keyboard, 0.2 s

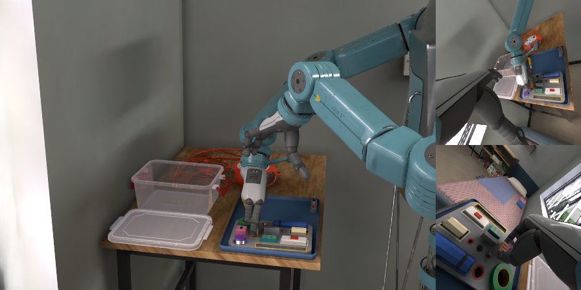R 88 566 1165, -2 100 -1, -20 -2 -98, 11, tips 15 28 124, 16 64 125, 7 44 63. L 118 374 1031, 0 100 0, 56 0 -83, 96, tips 15 36 106, 21 -129 107, 4 -130 108. Base. Camera 598, 0 30 95, 100 -1 0

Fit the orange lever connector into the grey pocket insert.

R> thumb -1 -16 4 index -2 14 4
